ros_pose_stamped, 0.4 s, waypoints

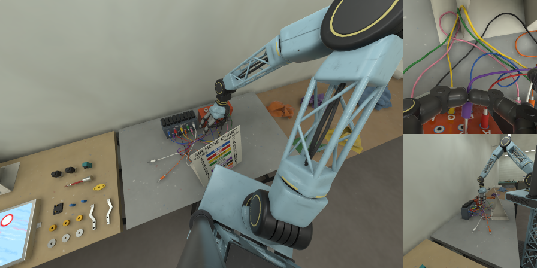R 445 319 123, -25 -1 -97, -68 71 17, 0, tips 0 -15 158, 30 95 176, 0 8 160, -30 95 176. Camera -1 228 866, 42 19 -89, 40 -92 0
pose: {position: {x: 0.4455, y: 0.3192, z: 0.1233}, orientation: {x: 0.378, y: -0.917, z: -0.042, w: 0.119}}
gripper: {position: 0.0000}
thumb: {thumb_x: 0.0000, thumb_y: -0.0148, thumb_z: 0.1580}
index: {index_x: 0.0303, index_y: 0.0946, index_z: 0.1762}
middle: {middle_x: 0.0000, middle_y: 0.0077, middle_z: 0.1603}
ring: {ring_x: -0.0303, ring_y: 0.0950, ring_z: 0.1760}

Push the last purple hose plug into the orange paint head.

pose: {position: {x: 0.4467, y: 0.3189, z: 0.0901}, orientation: {x: 0.379, y: -0.917, z: -0.040, w: 0.115}}
thumb: {thumb_x: 0.0000, thumb_y: -0.0092, thumb_z: 0.1547}
index: {index_x: 0.0303, index_y: 0.0942, index_z: 0.1763}
middle: {middle_x: 0.0000, middle_y: -0.0022, middle_z: 0.1543}
ring: {ring_x: -0.0303, ring_y: 0.0949, ring_z: 0.1760}
